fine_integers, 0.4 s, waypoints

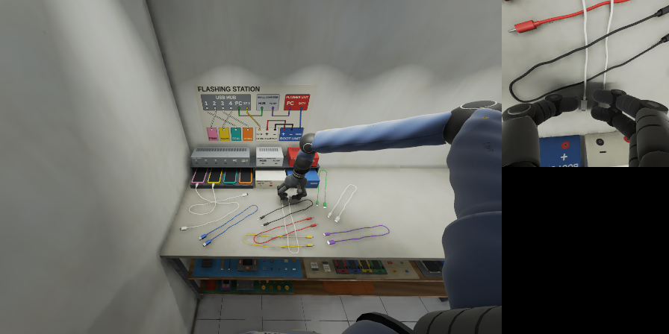R 702 -321 31, 2 10 -99, 22 97 10, 19, tips 0 -22 158, 15 20 159, -15 20 160. Base. Camera 141 -20 767, 75 -11 -65, -15 -99 0
70196,-32085,3062,3399,31074,1560,1933,0,-2187,15789,1517,1985,15937,-1517,2006,15960,0,0,0

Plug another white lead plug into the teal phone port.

70482,-32086,526,3807,31042,1578,1754,0,-2062,15881,1517,1986,16035,-1517,1907,16057,0,1,1
